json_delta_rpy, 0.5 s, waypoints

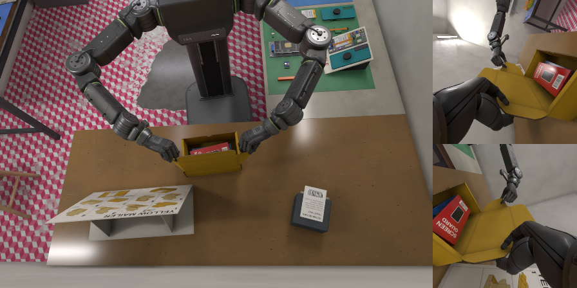R 634 -159 179, 57 20 -79, 17 92 35, 5, tips 12 26 102, 14 51 102, 5 36 59, -8 34 52, -18 33 48. L 642 103 179, 49 -33 -81, 4 93 -35, 5, tips 12 -26 102, 15 -51 103, 5 -37 59, -9 -34 53, -18 -33 48. Base. Camera 976 56 1089, -38 -6 -92, 11 99 -11

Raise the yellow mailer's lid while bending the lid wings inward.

{"right": {"position": {"x": -15.4, "y": 7.1, "z": -0.3}, "rotation": {"roll": 0.8, "pitch": 3.3, "yaw": -14.1}, "grip": 0.01, "thumb": {"thumb_x": 2.6, "thumb_y": 17.3, "thumb_z": -5.0}, "index": {"index_x": 1.4, "index_y": -15.6, "index_z": -5.1}, "middle": {"middle_x": 0.0, "middle_y": 0.1, "middle_z": -4.7}, "ring": {"ring_x": 0.1, "ring_y": 0.0, "ring_z": -3.0}, "little": {"little_x": 0.5, "little_y": 0.5, "little_z": -3.2}}, "left": {"position": {"x": -18.0, "y": -5.4, "z": -4.4}, "rotation": {"roll": 1.3, "pitch": 1.1, "yaw": 23.3}, "grip": 0.25, "thumb": {"thumb_x": 1.4, "thumb_y": 9.7, "thumb_z": 2.7}, "index": {"index_x": -2.1, "index_y": -8.7, "index_z": 2.3}, "middle": {"middle_x": 0.0, "middle_y": -0.1, "middle_z": 2.3}, "ring": {"ring_x": 0.0, "ring_y": -0.1, "ring_z": 2.2}, "little": {"little_x": 0.1, "little_y": 0.0, "little_z": 1.5}}}
